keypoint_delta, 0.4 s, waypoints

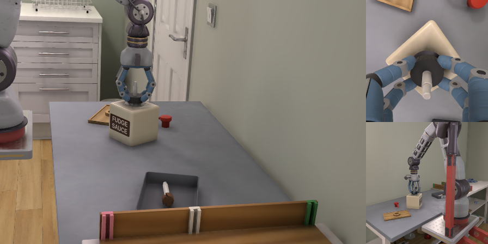R -109 462 1542, 0 100 0, 99 0 14, 29, tips 19 -22 145, 18 23 145, -18 23 145, -18 -23 145. Camera 600, 2 33 94, 100 -7 0

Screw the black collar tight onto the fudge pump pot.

R500504499523500529477500471t499517493i501474490m501475491r501526490
